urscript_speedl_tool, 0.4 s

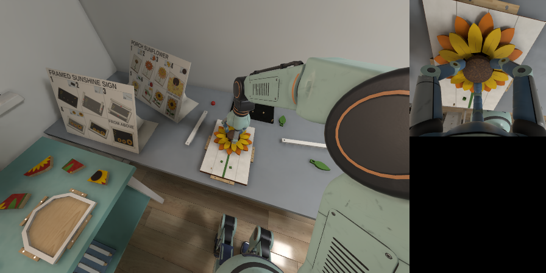R 134 520 364, 0 100 0, 79 0 -61, 51, tips 0 -34 146, 30 16 146, -29 17 146. Base. Camera 574, 0 83 56, 100 0 0

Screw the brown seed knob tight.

speedl(in_tool([-0.001, -0.001, 0.000, 0.00, 0.00, 0.95]), a=5)
rq_move(169)
set_thumb([0.000, -0.047, 0.016])
set_index([0.060, 0.031, 0.025])
set_middle([-0.056, 0.036, 0.023])
set_base([0.000, 0.000, 0.000])
